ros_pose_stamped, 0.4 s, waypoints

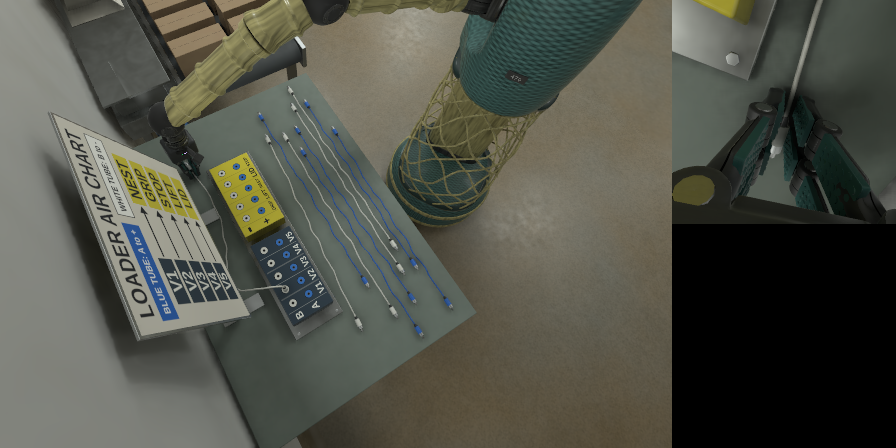R 832 -779 839, 10 -5 -99, 90 -42 11, 12. Base. Camera 1116 -165 1809, -32 -12 -94, -45 89 4
pose: {position: {x: 0.8316, y: -0.7795, z: 0.8394}, orientation: {x: 0.843, y: 0.535, z: 0.027, w: 0.047}}
gripper: {position: 0.0118}
base: {forward: 0.0000, left: 0.0000, turn_left: 0.000}

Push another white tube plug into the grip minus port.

pose: {position: {x: 0.8071, y: -0.7762, z: 0.9889}, orientation: {x: 0.876, y: 0.462, z: 0.107, w: 0.089}}
gripper: {position: 0.0001}
